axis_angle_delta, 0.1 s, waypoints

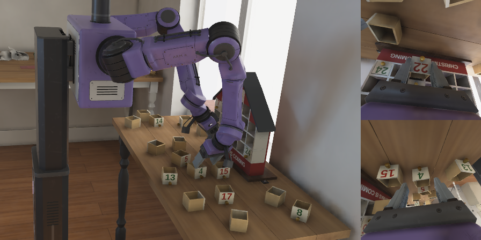R 411 -156 853, -12 56 -82, -98 -21 0, 66. L 511 -34 878, 57 1 -82, -2 100 0, 49. Base. Camera -223 -1455 1505, 35 88 -33, 94 -34 9

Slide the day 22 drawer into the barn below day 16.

right position: 0.0 0.0 0.0; rotation: -0.35 -0.11 -0.93 0.1
left position: 0.9 -0.1 0.1; rotation: 0.00 -0.10 -0.99 0.8; gripper: 3.9
base: 0.0 0.0 0.0
